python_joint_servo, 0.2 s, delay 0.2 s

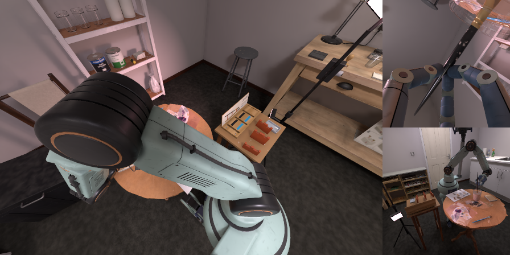R joints -44 33 112 -71 96 67, 397 96 193, 39 -90 -19, 92 39 0, 4, tips 0 -13 146, 8 7 144, -5 6 145. Torso joints 166. Base. Head -45 55. Camera 31 159 665, 41 -40 -82, -71 -71 0
arm.servo_j([-0.763, 0.576, 1.947, -1.236, 1.668, 1.169])
arm.gripper.move(0.004)
arm.move_thumb(0.000, -0.013, 0.146)
arm.move_index(0.008, 0.007, 0.144)
arm.move_middle(-0.005, 0.006, 0.145)
torso.move(0.166)
base.move(0.000, 0.000, 0.000)
head.move(-0.785, 0.961)

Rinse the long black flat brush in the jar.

arm.servo_j([-0.732, 0.583, 1.918, -1.263, 1.659, 1.142])
arm.gripper.move(0.001)
arm.move_thumb(0.000, -0.005, 0.142)
arm.move_index(0.001, 0.001, 0.140)
arm.move_middle(0.002, -0.001, 0.139)
head.move(-0.783, 0.961)
